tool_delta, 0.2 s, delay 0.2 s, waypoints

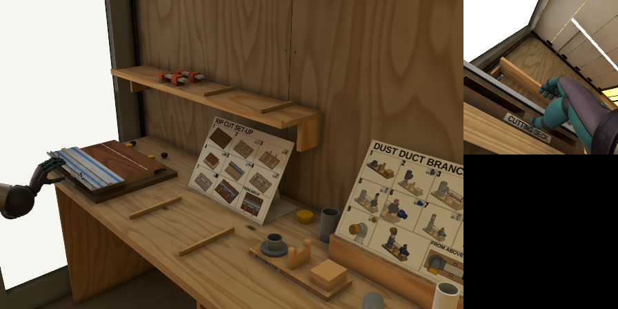R -695 750 1716, 74 9 67, 6 -100 8, 57, tips 15 11 125, 21 84 126, 4 82 126, -12 83 122, -28 87 109. Base. Camera 811, 0 37 93, 100 1 0

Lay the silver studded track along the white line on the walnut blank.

R498508483519521476539t501477498i500521499m500525500r500524499l500517493 B500500500
